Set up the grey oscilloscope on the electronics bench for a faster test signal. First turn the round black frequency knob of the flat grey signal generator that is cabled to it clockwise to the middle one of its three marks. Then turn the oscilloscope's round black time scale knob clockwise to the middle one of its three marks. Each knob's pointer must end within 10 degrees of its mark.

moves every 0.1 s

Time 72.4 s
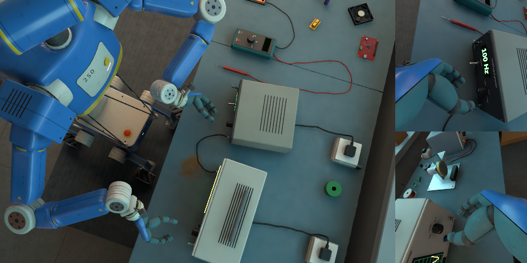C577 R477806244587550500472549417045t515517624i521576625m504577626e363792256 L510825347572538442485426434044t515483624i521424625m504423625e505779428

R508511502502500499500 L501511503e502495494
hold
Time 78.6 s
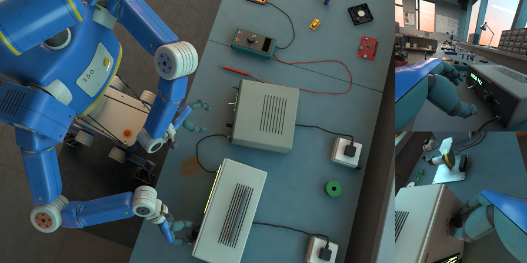C577 R494813243586550501472550418022t515527625i521565626m504563626e381798257 L504819342583556500483525405060t515491624i521415625m504415625e482739364

Ri500499499m500494499
Rm500494499
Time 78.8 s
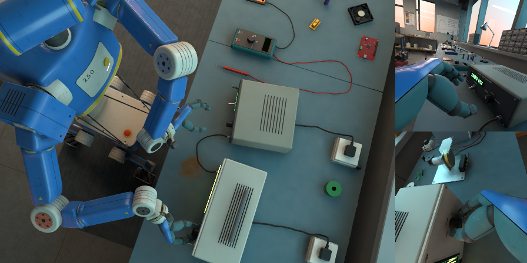C577 R495814242586550500471550418022t515525625i521564626m504560626e381798257 L504819342583556500483525405060t515491624i521415625m504415625e481739363

Rt500504499i500495499m500499499
R501498502t501516496i500488497m500497498
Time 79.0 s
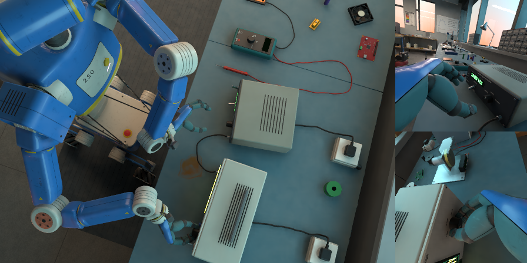C577 R495814242586550501471550418021t515526625i521564626m504560625e381798257 L504819342583556500483525405060t515491624i521415625m504415625e481739363

R501498502501500499500t502527491i499481494m500493496
R501498501506500497500t503533487i499477491m500490495
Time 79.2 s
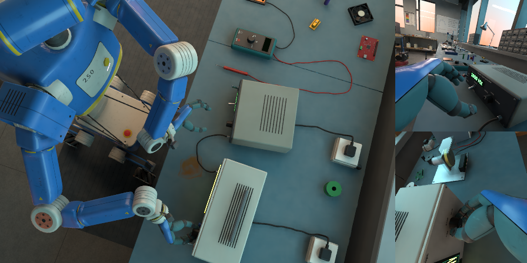C577 R495814242586550501471550418019t515528624i521563626m504560625e381798257 L504819342583556500483525405060t515491624i521415625m504415625e481739363

R501499501511500495500t503531488
R500499500516499494500m501490496
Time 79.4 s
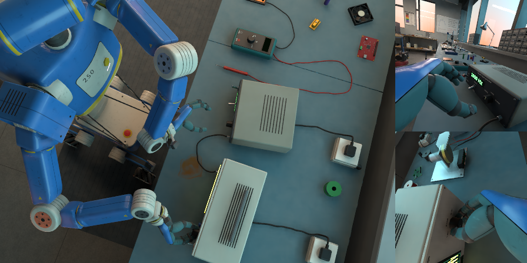C577 R495814242588547504473558423018t514528624i521562626m503559625e380799258 L504819342583556500483525405060t515491624i521415625m504415625e482739363

R500500500519499493500
R500500500521499492500
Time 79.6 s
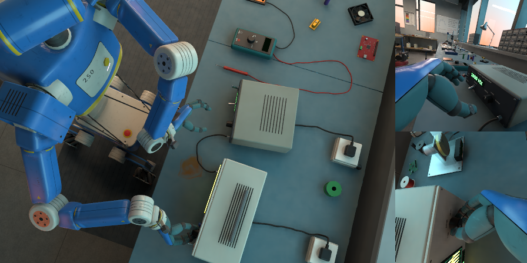C577 R495814242590542511476569431018t514528624i521562626m504559625e379800259 L504819342583556500483525405060t515491624i521415625m504415625e482739363

R500500500521500492500e494505504
R500500500521500492500
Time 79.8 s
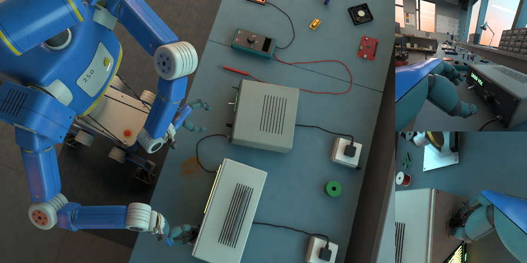C577 R495814242592536516479579442018t514528624i521562626m504559625e378801260 L504819342583556500483525405060t515491624i521415625m504415625e482739364

R500500500521500492500
R500500500521499492500
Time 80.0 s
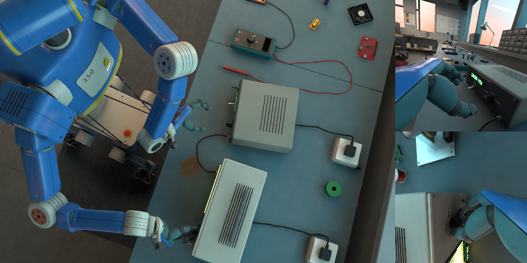C577 R495814242593531519482585450018t514528624i521562626m504559625e377802260 L504819342583556500483525405060t515491624i521415625m504415625e482739363

R501500500521499492500
R501500500521500492500t505532487
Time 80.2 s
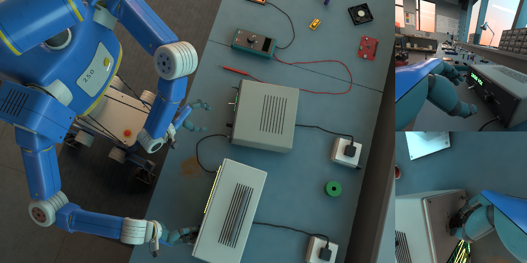C577 R495814242595521524488593466018t514528624i521562626m504559625e376804262 L504819342583556500483525405060t515491624i521415625m504415625e482739363

R500500500521500492500
R500500500521500492500
